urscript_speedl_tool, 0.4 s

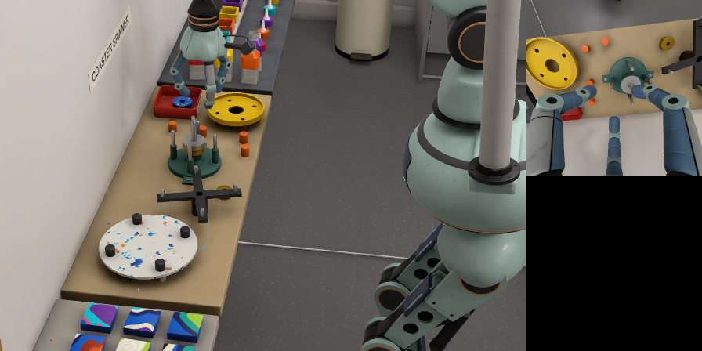R -103 890 1557, -2 100 0, -68 -2 -73, 59, tips 0 -37 146, 32 18 146, -32 19 146. Base. Camera 1840, 1 57 82, 100 -2 0

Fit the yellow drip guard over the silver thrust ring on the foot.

speedl(in_tool([-0.050, -0.154, -0.010, 0.01, 0.01, -0.64]), a=5)
rq_move(150)
set_thumb([0.000, 0.000, 0.000])
set_index([0.000, 0.000, 0.000])
set_middle([0.000, 0.000, 0.000])
set_base([0.000, 0.000, 0.000])
